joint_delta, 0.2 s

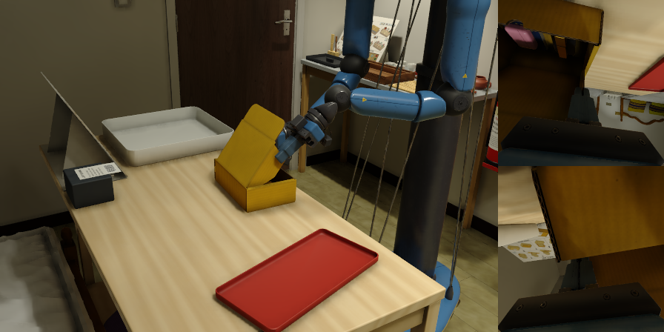R joints -25 -8 76 -120 -29 126, 547 -103 106, 100 0 -9, 0 100 0, 6. L joints -22 -9 107 -22 -50 29, 534 106 143, 79 0 -62, 0 100 0, 2. Torso joints 757. Base. Camera 1140 1207 663, -39 -83 -40, -91 42 0

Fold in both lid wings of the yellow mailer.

R500500500500500499494 L501501498500501500514 B500500500
